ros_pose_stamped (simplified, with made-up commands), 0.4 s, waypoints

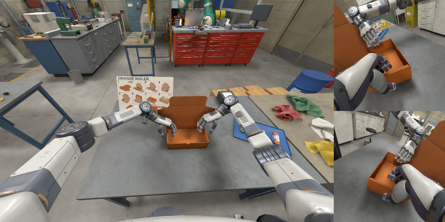R 519 -262 886, -33 16 -93, -1 99 17, 49, tips 16 16 125, 21 82 126, 4 79 126, -12 77 122, -29 84 110. L 518 -27 864, -34 -17 -93, -1 98 -18, 45, tips 15 -15 124, 22 -76 125, 4 -74 125, -13 -74 121, -28 -75 110. Base. Head -2 45. Camera 132 -3 1459, 71 -3 -70, -4 -100 0
right_pose: {position: {x: 0.5191, y: -0.2620, z: 0.8858}, orientation: {x: 0.017, y: -0.982, z: -0.082, w: 0.167}}
right_gripper: {position: 0.0495}
right_thumb: {thumb_x: 0.0159, thumb_y: 0.0162, thumb_z: 0.1248}
right_index: {index_x: 0.0209, index_y: 0.0820, index_z: 0.1256}
right_middle: {middle_x: 0.0036, middle_y: 0.0792, middle_z: 0.1257}
right_ring: {ring_x: -0.0123, ring_y: 0.0767, ring_z: 0.1221}
right_little: {little_x: -0.0288, little_y: 0.0842, little_z: 0.1102}
left_pose: {position: {x: 0.5175, y: -0.0273, z: 0.8639}, orientation: {x: -0.009, y: -0.981, z: 0.089, w: 0.172}}
left_gripper: {position: 0.0455}
left_thumb: {thumb_x: 0.0153, thumb_y: -0.0146, thumb_z: 0.1242}
left_index: {index_x: 0.0221, index_y: -0.0763, index_z: 0.1250}
left_middle: {middle_x: 0.0036, middle_y: -0.0739, middle_z: 0.1255}
left_ring: {ring_x: -0.0131, ring_y: -0.0744, ring_z: 0.1214}
left_little: {little_x: -0.0278, little_y: -0.0751, little_z: 0.1095}
base: {forward: 0.0000, left: 0.0000, turn_left: 0.000}
head: {pan: -0.043, tilt: 0.782}

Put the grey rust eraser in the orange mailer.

right_pose: {position: {x: 0.5148, y: -0.2776, z: 0.9219}, orientation: {x: -0.014, y: -0.993, z: -0.066, w: 0.100}}
right_gripper: {position: 0.0720}
right_thumb: {thumb_x: 0.0153, thumb_y: 0.0033, thumb_z: 0.1242}
right_index: {index_x: 0.0209, index_y: 0.0910, index_z: 0.1248}
right_middle: {middle_x: 0.0037, middle_y: 0.0904, middle_z: 0.1252}
right_ring: {ring_x: -0.0123, ring_y: 0.0911, ring_z: 0.1214}
right_little: {little_x: -0.0280, little_y: 0.0918, little_z: 0.1084}
left_pose: {position: {x: 0.5164, y: -0.0224, z: 0.9251}, orientation: {x: -0.002, y: -0.989, z: 0.080, w: 0.121}}
left_gripper: {position: 0.0500}
left_thumb: {thumb_x: 0.0148, thumb_y: -0.0140, thumb_z: 0.1248}
left_index: {index_x: 0.0216, index_y: -0.0800, index_z: 0.1253}
left_middle: {middle_x: 0.0036, middle_y: -0.0786, middle_z: 0.1253}
left_ring: {ring_x: -0.0130, ring_y: -0.0800, ring_z: 0.1212}
left_little: {little_x: -0.0277, little_y: -0.0819, little_z: 0.1096}
base: {forward: -0.0001, left: 0.0002, turn_left: 0.000}
head: {pan: -0.051, tilt: 0.783}
